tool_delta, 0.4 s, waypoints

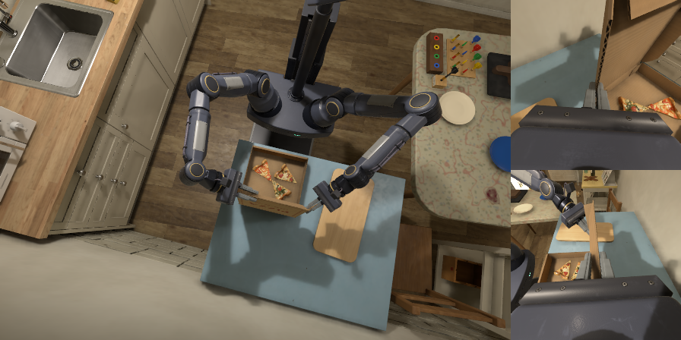R -6 825 73, 83 49 -26, -26 -9 -96, 15. L 207 953 30, -69 51 -51, -56 6 83, 2. Base. Camera 1969, 0 98 20, 100 0 0

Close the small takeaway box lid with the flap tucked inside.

R496502503500499500485 L499499501500499499498 B500500500
